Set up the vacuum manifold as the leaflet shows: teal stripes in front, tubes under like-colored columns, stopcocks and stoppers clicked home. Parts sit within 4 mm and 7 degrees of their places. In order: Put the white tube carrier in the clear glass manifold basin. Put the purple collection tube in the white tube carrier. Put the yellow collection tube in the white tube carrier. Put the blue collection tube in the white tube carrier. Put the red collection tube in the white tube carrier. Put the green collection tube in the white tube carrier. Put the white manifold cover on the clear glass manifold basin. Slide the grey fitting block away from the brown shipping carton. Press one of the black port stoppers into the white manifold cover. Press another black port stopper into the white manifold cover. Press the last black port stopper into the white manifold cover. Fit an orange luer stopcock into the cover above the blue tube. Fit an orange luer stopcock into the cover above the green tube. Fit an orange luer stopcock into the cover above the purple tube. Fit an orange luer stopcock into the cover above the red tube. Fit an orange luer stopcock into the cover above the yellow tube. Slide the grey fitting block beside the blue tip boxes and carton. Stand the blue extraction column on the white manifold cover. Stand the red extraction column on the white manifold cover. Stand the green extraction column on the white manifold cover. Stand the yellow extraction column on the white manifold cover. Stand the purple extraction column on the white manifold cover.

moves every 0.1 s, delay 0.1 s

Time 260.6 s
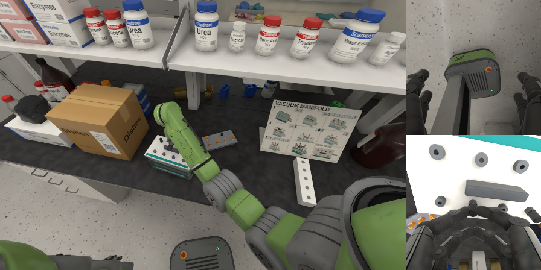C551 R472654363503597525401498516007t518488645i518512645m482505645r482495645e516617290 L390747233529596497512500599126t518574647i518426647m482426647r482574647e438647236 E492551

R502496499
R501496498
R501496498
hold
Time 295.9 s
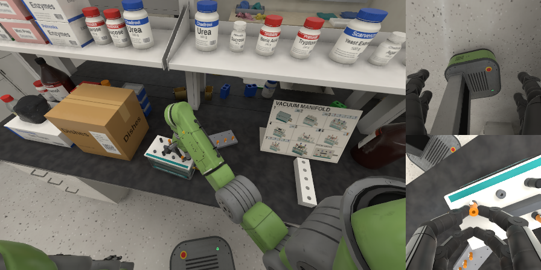C551 R481652342499600500424499565006t519490646i518512646m482505645r482495645e525611282 L390747233529596497512500599126t518574647i518426647m482426647r482574647e438648236 E492551

Rt500499500i500501500m500501500r500499500
Ri500501500m500501500r500499500
Rt500499500i500502500m500501500r500499500
Rt500498500i500502500m500502500r500498500
Rt500495500i500505500m500507500r500493500
Rt500493500i500506500m500510501r500490501
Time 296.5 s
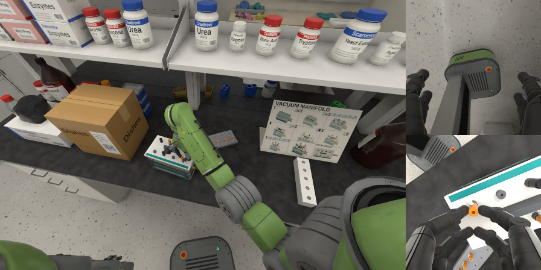C551 R480652343499600500424499565013t519486647i518515647m482508646r482492646e524611282 L390747233529596497512500599126t518574647i518426647m482426647r482574647e438648236 E492551

Rt500495500i500503500m500509501r500491501
Rm500506501r500494501
R502499499
R502497499m500502500r500498500
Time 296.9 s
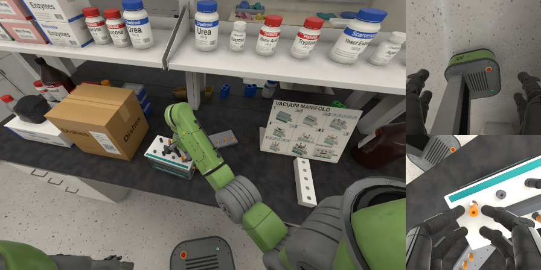C551 R480652343499600500424499565023t519480647i518519647m482518647r482482647e524611282 L390747233529596497512500599126t518574647i518426647m482426647r482574647e438648236 E492551

R501495499
R501490499
R501485499
R502483500
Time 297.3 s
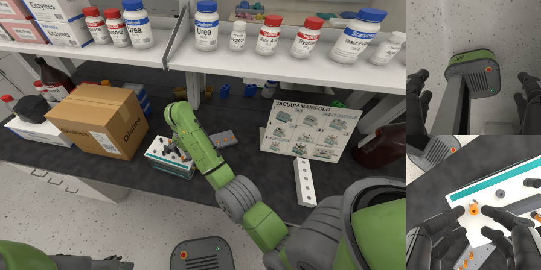C551 R480649342499600500424499565023t519480647i518519647m482519647r482481647e524608282 L390747233529596497512500599126t518574647i518426647m482426647r482574647e438647236 E492551

R501484499
R501489499
hold
hold
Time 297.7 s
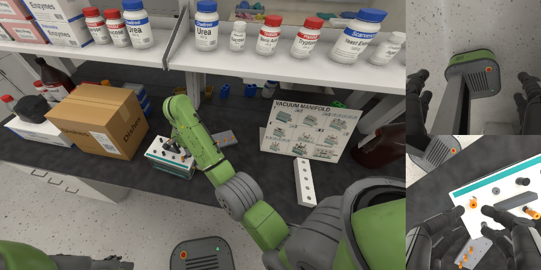C551 R480644343499600500424499565023t519480647i518519647m482519647r482481647e524605283 L390747233529596497512500599126t518574647i518426647m482426647r482574647e438648236 E492551

hold
hold
hold
R502500499
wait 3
R512502511501496499500t500499500i500501500m500501500r500499500
R523504524503491498500
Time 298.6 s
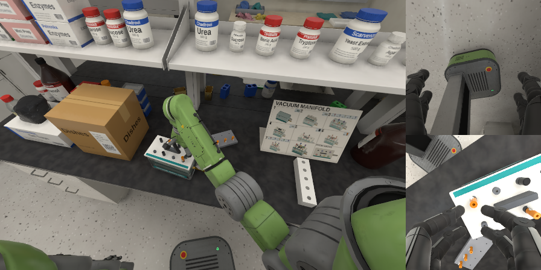C551 R482645344500600501423499564023t519480647i518519647m482519647r482480647e524606284 L390747233529596497512500599126t518574647i518426647m482426647r482574647e438648236 E492551

R534510536505485497500m500501500
R539516542507481496500
R542522544508479496500e512510510
R542525543509478496500e514510509
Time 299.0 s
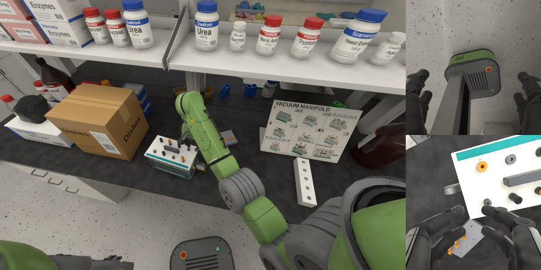C551 R495650359503600508411499546025t519479647i518520647m482520647r482480647e528608288 L390747233529596497512500599126t518574647i518426647m482426647r482574647e438648236 E492551

R542529542509479497500e515514508 Le500501500
R541531541509480498500
R539533541509481499500
R536535538508483499500
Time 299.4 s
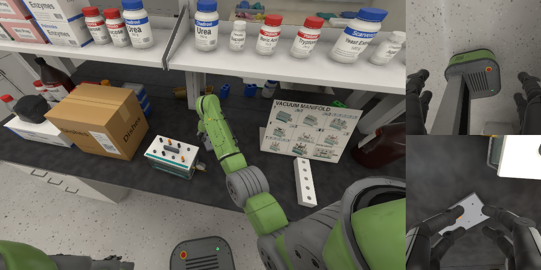C551 R513664379503598520401499515025t519479647i518520647m482520647r482480647e534613293 L390747233529596497512500599126t518574647i518426647m482426647r482574647e438648236 E492551

R529533531506489499500
R522528523
R512517512502499500500
hold
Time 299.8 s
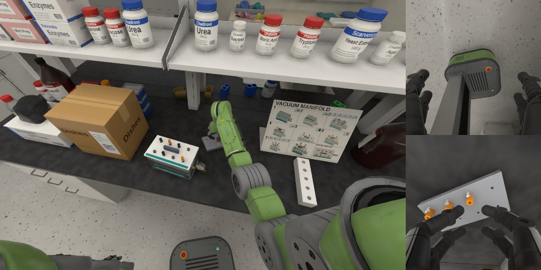C551 R522675389501597525400500505025t519479647i518520647m482520647r482480647e537616298 L390747232529596497512500599126t518574647i518426647m482426647r482574647e438647236 E492551

R501500499
hold
R500501499
R500508499501500500500
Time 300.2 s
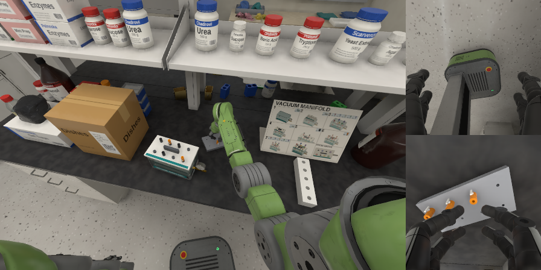C551 R523675390501597526400500505025t519479647i518520647m482520647r482480647e538616298 L390747233529596497512500599126t518574647i518426647m482426647r482574647e438648236 E492551

R500515499501499500500
R500516499
R500513499t500503500i500497500m500497500r500503500
R501510499t500505500i500495500m500495500r500505500
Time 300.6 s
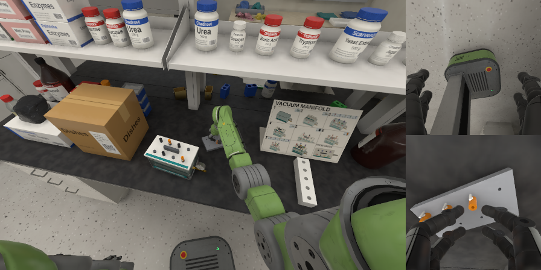C551 R522682389501597526400500504024t519480647i518520647m482520647r482480647e537619297 L390747233529596497512500599126t518574647i518426647m482426647r482574647e438647236 E492551

R501507499t500505500i500495500m500495500r500505500
Rt500505500i500495500m500495500r500505500
R501500499t500505500i500495500m500495500r500505500
Rt500505500i500495500m500495500r500505500
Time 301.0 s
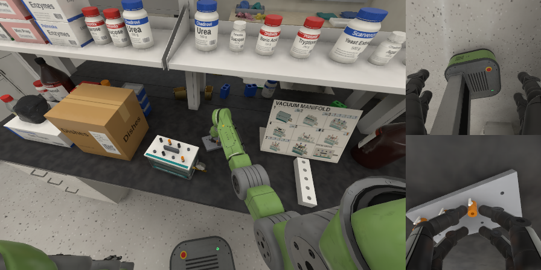C551 R522684389501596526400500504012t519486647i518514647m482514647r482485647e537619297 L390747233529596497512500599126t518574647i518426647m482426647r482574647e438648236 E492551

Rt500503500i500498500m500495500r500505500
Rt499500500i500500499m500495500r500505500
Ri500500499m500495500r500505500
Rm500495500r500505500
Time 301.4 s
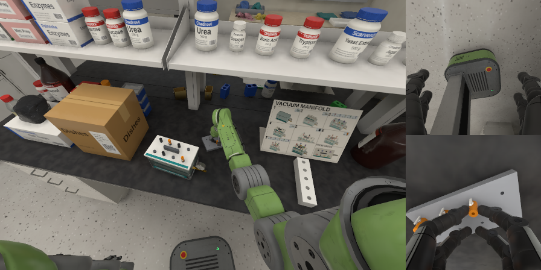C551 R522684389501596526400500504011t518487647i518514647m482509647r482491647e537619297 L390747233529596497512500599126t518574647i518426647m482426647r482574647e438648236 E492551

Rt500506498i500493498m500495498r500505498
Rt500511496i500487495m500490494r500510494
Rt501513494i500482492m500485491r500515491
R501497499
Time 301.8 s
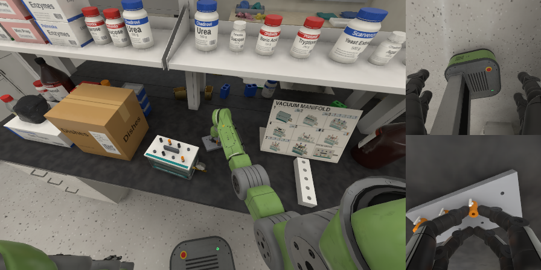C551 R522684389501596526400500504008t518489647i518513646m482506646r482494646e537619297 L390747233529596497512500599126t518574647i518426647m482426647r482574647e438647236 E492551

R501493499t500512495i500482493
R501488499m500486493r500514493
R501485499
R501490499
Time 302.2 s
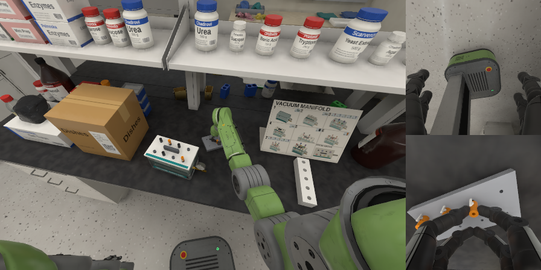C551 R522680389501596527400500504007t518489647i518512647m482505645r482495645e538618297 L390747233529596497512500599126t518574647i518426647m482426647r482574647e438647236 E492551

hold
hold
R501499500
R500497499
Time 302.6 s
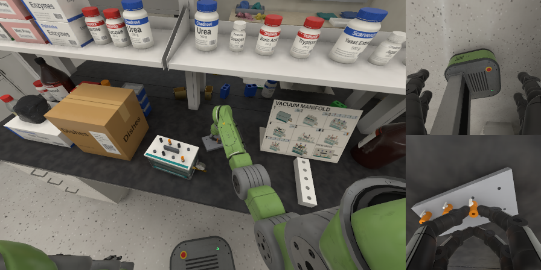C551 R522679389501596526400500504007t518489647i518512647m482505645r482495645e537618297 L390747233529596497512500599126t518574647i518426647m482426647r482574647e438647236 E492551

R496487495500502500500
R490475490500504500500
R482464483501510500500
R475460477500515500500
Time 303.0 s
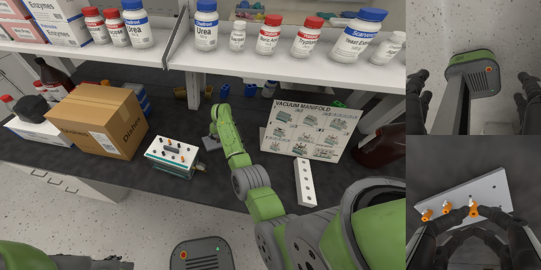C551 R518670386503596527401500511007t518489647i518512647m482505645r482495645e536617294 L390747232529596497512500599126t518574647i518426647m482426647r482574647e438647236 E492551

R469460472500519500500
R465463469500522501500e483486490
R463466467499523501500 Le500499500
R462468467499524500500
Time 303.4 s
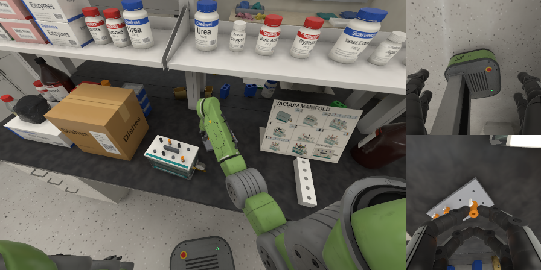C551 R506657376509596526407499535007t518489647i518512647m482505645r482495645e529613290 L390748233529596496512500599126t518574647i518426647m482426647r482574647e437648236 E492551

R462474466499524500500
R462478466499523501500
R467490469499517501500
R475500476500511500500
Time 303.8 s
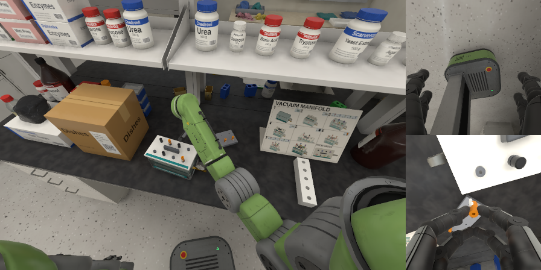C551 R491646362516596522423498563007t518489647i518512647m482505645r482495645e522608287 L390747233529596497512500599126t518574647i518426647m482426647r482574647e438647236 E492551

R487503485
R496501494
hold
hold
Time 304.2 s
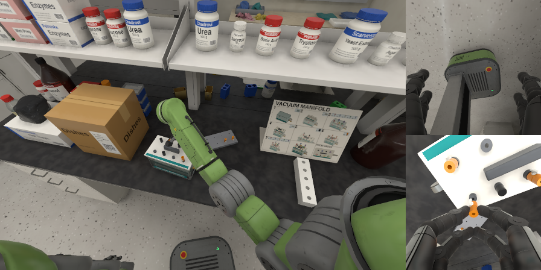C551 R486647357518596521427499568007t518489647i518512647m482505645r482495645e520609286 L390747233529596497512500599126t518574647i518426647m482426647r482574647e438648236 E492551

R502501499i499482492
R501503499499500501500
R501504499i499482492
R501504499i499482492
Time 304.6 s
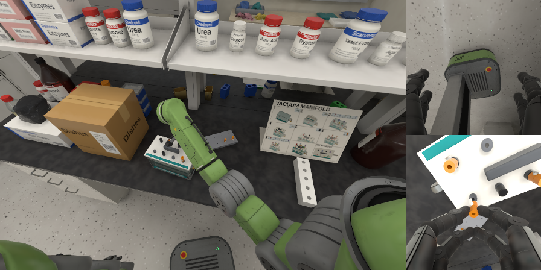C551 R485648357517597520427499568007t518489647i518512647m482505645r482495645e520609286 L390747233529596497512500599126t518574647i518426647m482426647r482574647e438648236 E492551

R502505499i499482492e501501498
R502505499i499482492e501501498
Ri499482492e500501499
R501501499i499482492
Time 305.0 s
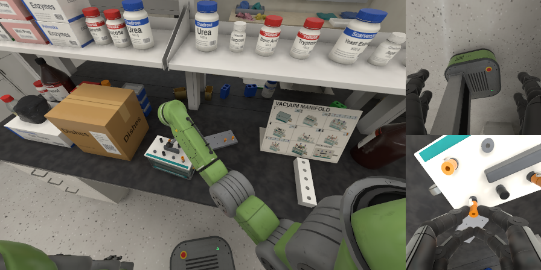C551 R486651357517597520427499568007t518489647i518512647m482505645r482495645e520610285 L390747233529596497512500599126t518574647i518426647m482426647r482574647e438648236 E492551

Ri498482492
Ri498482492
Rt501514493i498479490m500483491r500517491
R501500499t501520490i498472485m500476486r500524486
R502501499t500520489i498471484m500475485r500525485
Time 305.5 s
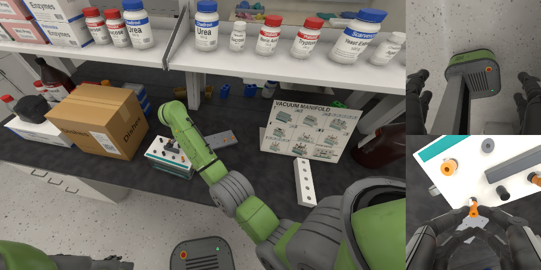C551 R485651357517597520427499568007t519489647i518512647m482505645r482495645e520610286 L390747233529596497512500599126t518574647i518426647m482426647r482574647e438647236 E492551

R502504499i498471484
R502506500i499471484
R502508500i499471484
R502510500i499471484
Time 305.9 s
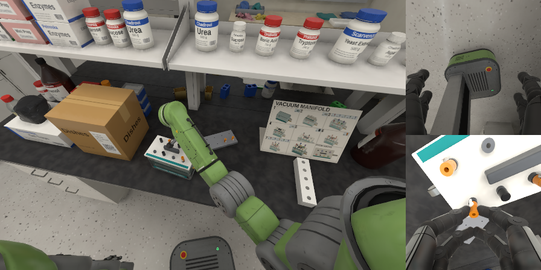C551 R485651358516597520427498568006t518490646i518512646m482505645r482495645e520611286 L390747233529596497512500599126t518574647i518426647m482426647r482574647e438648237 E492551

R502511500i498471485
R502512500i498472485
Ri498472485
hold
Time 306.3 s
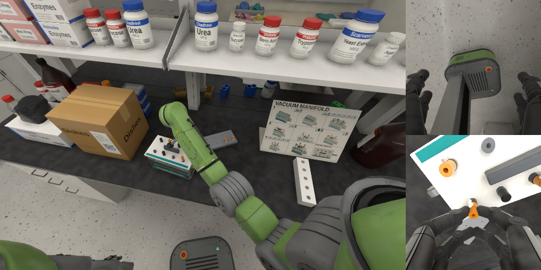C551 R485652359516597520427498568006t518489646i518511645m482505645r482495645e520611287 L390747233529596497512500599126t518574647i518426647m482426647r482574647e437648237 E492551

hold
R502506500
R502502499
R501498499
R501495499
hold
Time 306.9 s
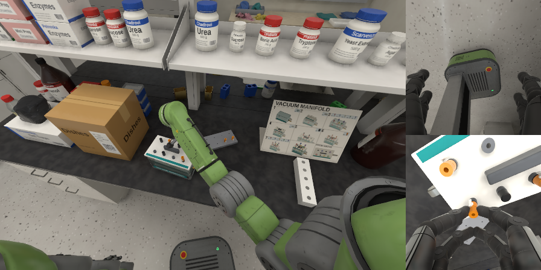C551 R486651357516597520427499568006t518489646i518511646m482505645r482495645e520610285 L390747233529596497512500599126t518574647i518426647m482426647r482574647e438647236 E492551

R501496498
hold
hold
hold
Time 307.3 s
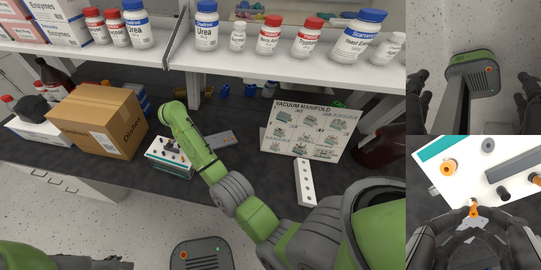C551 R486651357517597520427499568006t518489646i518512646m482505645r482495645e520610285 L390747233529596497512500599126t518574647i518426647m482426647r482574647e438647236 E492551

R501500499
R501501499t500516493i500478489m500481489r500519489
R501501499t500505498i500492497m500493497r500507497
Rt500499500i500501500m500501500r500499500
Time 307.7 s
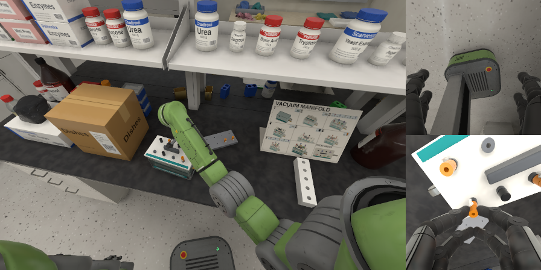C551 R485651357517597520427499568007t518489646i518512646m482505645r482495645e520611285 L390747233529596497512500599126t518574647i518426647m482426647r482574647e438647236 E492551

Ri500501500m500501500r500499500
Rt500499500i500502500m500501500r500499500
Rt500498500i500502500m500502500r500498500
Rt500495500i500505500m500507500r500493500
Rt500493500i500506500m500510501r500490501
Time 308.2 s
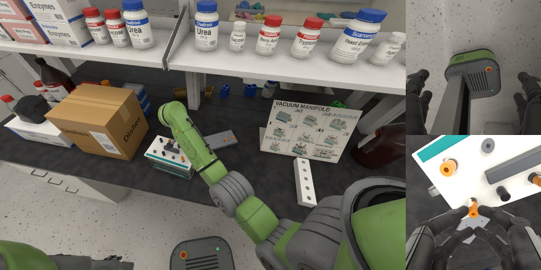C551 R485651357517597520427499568013t518486647i518515647m482508646r482492646e520611286 L390747233529596497512500599126t518574647i518426647m482426647r482574647e438647236 E492551

Rt500496500i500504500m500510501r500491501
Rr500494501
hold
R502498499r500498500
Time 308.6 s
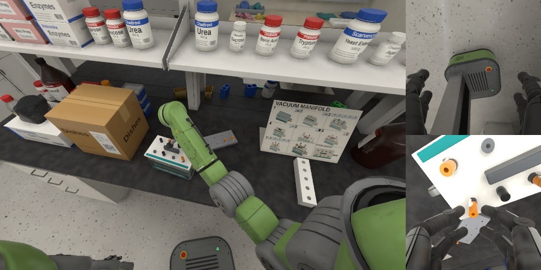C551 R485651357517597520427499568023t518480647i518519647m482519647r482482647e520611286 L390747233529596497512500599126t518574647i518426647m482426647r482574647e438647236 E492551

R502495499
R501490499
R501485499
R501482499
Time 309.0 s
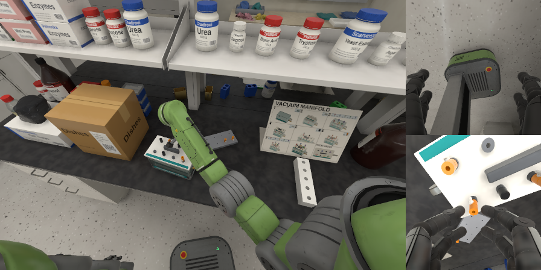C551 R485649357517597520427499568023t518481647i518519647m482519647r482481647e520609286 L390747233529596497512500599126t518574647i518426647m482426647r482574647e438647236 E492551

R501483499
R501489499
hold
hold
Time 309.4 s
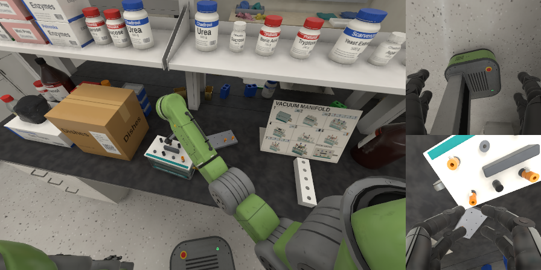C551 R485643357517597520427499568023t518481647i518519647m482519647r482481647e520606286 L390747233529596497512500599126t518574647i518426647m482426647r482574647e438647236 E492551

hold
R514502507500492500500t500499500i500501500m500501500r500499500
R528505516500484500500e516505500
R539510524500475500500m500501500e522509499
